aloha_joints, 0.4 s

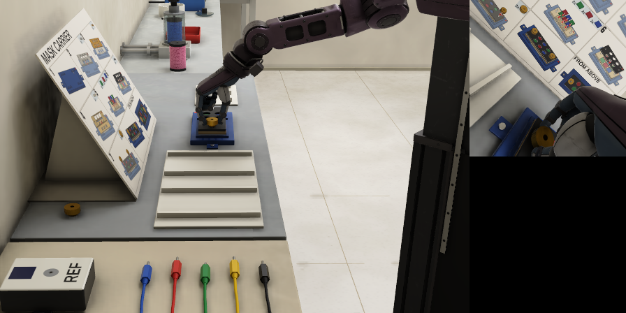R joints -52 18 52 101 48 -40 2, 98 -527 48, 0 0 -100, 71 -71 0, 11, tips 10 23 105, 16 55 105, 5 37 61, -8 35 55, -18 33 50. Torso joints 833. Base. Camera 1046 426 522, -67 -63 -38, -69 73 1
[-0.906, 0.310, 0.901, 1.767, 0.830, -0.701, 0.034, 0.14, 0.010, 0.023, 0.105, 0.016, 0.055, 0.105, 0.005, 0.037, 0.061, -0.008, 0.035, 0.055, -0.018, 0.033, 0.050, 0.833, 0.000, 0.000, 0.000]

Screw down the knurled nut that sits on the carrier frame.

[-0.904, 0.309, 0.900, 1.767, 0.826, -0.702, 0.036, 0.21, 0.015, 0.018, 0.104, 0.012, 0.060, 0.105, 0.005, 0.037, 0.061, -0.008, 0.035, 0.054, -0.018, 0.033, 0.049, 0.833, 0.000, 0.000, 0.000]
